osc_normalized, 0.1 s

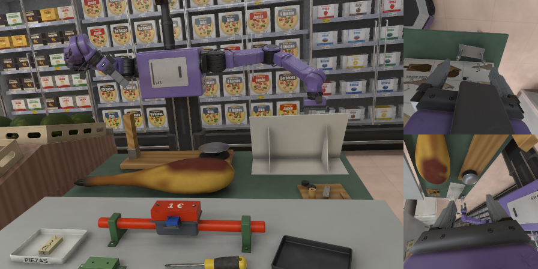R 506 -89 1234, -34 56 -76, -85 -52 0, 69. L 253 704 950, 0 0 -100, 15 99 0, 94. Base. Camera 1748 460 1383, -94 -18 -29, -16 98 -9

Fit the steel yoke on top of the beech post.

[0.000, 0.000, 0.000, 0.000, 0.000, 0.000, -0.47, -0.003, 0.005, -0.071, 0.000, 0.000, 0.000, -1.00, 0.000, 0.000, 0.000]
